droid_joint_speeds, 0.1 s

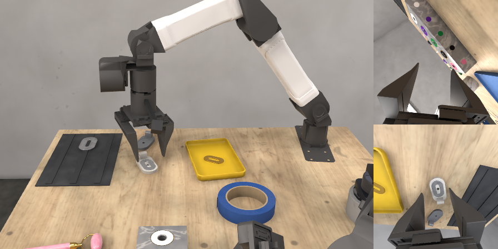R joints 18 37 74 67 92 78, 456 -136 36, 4 -3 -100, 87 50 2, 60. L joints -49 -44 153 29 34 3, 276 334 118, 87 -25 -42, -9 76 -64, 75. Camera 296 692 504, 8 -90 -42, -100 -9 0

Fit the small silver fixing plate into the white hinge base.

[-0.06, -1.03, 0.96, -0.49, -0.08, -0.03, 0.21, 0.00, 0.00, 0.00, 0.00, 0.00, 0.00, 0.00]
